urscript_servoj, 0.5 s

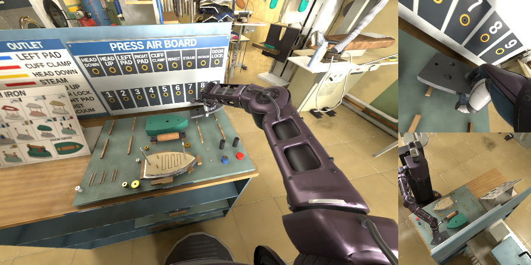R joints 95 14 -122 51 -95 48 -121, 689 -111 53, -7 2 -100, 97 -21 -8, 14, tips 14 22 89, 14 61 93, 5 37 55, -8 34 49, -18 33 44. Torso joints 727. Base. Head -6 47. Camera 133 -10 518, 68 -7 -73, -10 -99 0
servoj([1.6560, 0.2415, -2.1348, 0.8896, -1.6613, 0.8452, -2.1059])
rq_move(210)
set_thumb([0.014, 0.022, 0.089])
set_index([0.014, 0.061, 0.093])
set_middle([0.005, 0.037, 0.055])
set_ring([-0.008, 0.034, 0.049])
set_little([-0.018, 0.033, 0.044])
set_torso([0.727])
set_base([0.000, 0.000, 0.0000])
set_head([-0.1050, 0.8213])

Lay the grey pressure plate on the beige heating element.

servoj([1.6805, 0.2519, -2.1345, 0.9168, -1.6668, 0.8549, -2.0922])
rq_move(255)
set_thumb([0.017, 0.042, 0.080])
set_index([0.020, 0.035, 0.076])
set_middle([0.005, 0.038, 0.053])
set_ring([-0.008, 0.035, 0.047])
set_little([-0.018, 0.035, 0.043])
set_base([0.000, 0.000, -0.0001])
